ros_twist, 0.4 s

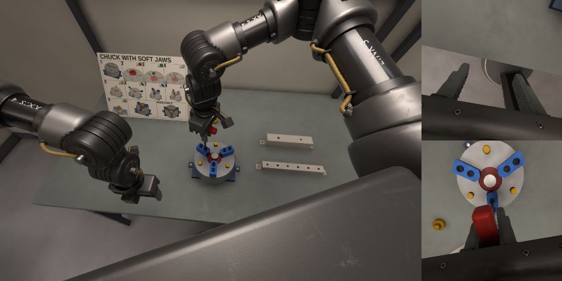R 459 -112 1025, -2 -2 -100, -69 72 0, 17. L 332 121 973, 0 0 -100, -38 -92 0, 69. Base. Head -17 56. Camera 119 -21 1510, 54 -17 -83, -30 -96 0

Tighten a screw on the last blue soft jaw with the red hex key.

right_twist: {linear: {x: 0.002, y: 0.003, z: 0.021}, angular: {x: -0.02, y: 0.01, z: 1.53}}
right_gripper: {position: 0.000}
left_twist: {linear: {x: 0.000, y: 0.000, z: 0.000}, angular: {x: 0.00, y: 0.00, z: 0.00}}
left_gripper: {position: 0.069}
cmd_vel: {linear: {x: 0.000, y: 0.000}, angular: {z: 0.000}}
head: {pan: 0.00, tilt: 0.00}
